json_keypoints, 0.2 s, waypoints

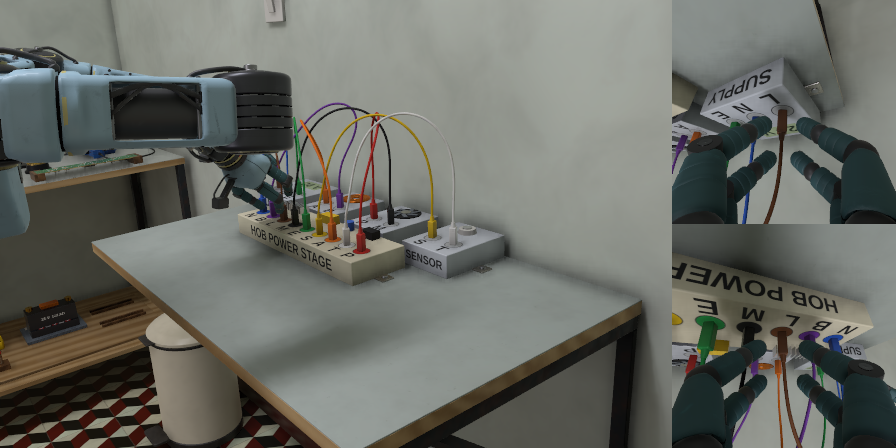R 552 68 893, 64 27 -72, -35 94 4, 28, tips 19 -23 131, 19 21 131, -19 20 131, -19 -25 131. L 679 315 891, 56 -35 -75, 50 86 -3, 21, tips 18 19 131, 19 -19 131, -19 -15 130, -19 14 130. Base. Camera -4 -941 1199, 54 78 -30, 81 -58 -7
{"right": {"points": [475.1, 36.0, 978.7, 560.6, 45.8, 891.7, 543.8, 90.9, 893.6], "thumb": [19.1, -23.2, 131.4], "index": [18.6, 21.1, 130.7], "middle": [-18.6, 20.3, 131.0], "ring": [-18.6, -24.7, 131.0]}, "left": {"points": [611.9, 356.5, 980.5, 689.8, 332.4, 890.1, 669.2, 297.0, 891.1], "thumb": [17.9, 18.6, 130.7], "index": [18.6, -18.5, 130.6], "middle": [-18.6, -14.8, 130.0], "ring": [-18.6, 14.3, 129.7]}, "base": [0.0, 0.0, 0.000]}

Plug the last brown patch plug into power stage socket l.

{"right": {"points": [448.4, 22.3, 1007.2, 527.1, 40.0, 915.6, 506.3, 79.4, 916.2], "thumb": [19.1, -20.2, 131.4], "index": [18.6, 21.0, 130.5], "middle": [-18.6, 20.5, 131.2], "ring": [-18.6, -22.6, 131.0]}, "left": {"points": [588.5, 379.2, 1007.9, 661.5, 350.7, 914.4, 635.2, 315.2, 915.1], "thumb": [18.8, 19.5, 131.0], "index": [18.6, -19.5, 130.6], "middle": [-18.6, -18.4, 131.0], "ring": [-18.6, 18.4, 130.9]}, "base": [0.2, -0.8, 0.001]}
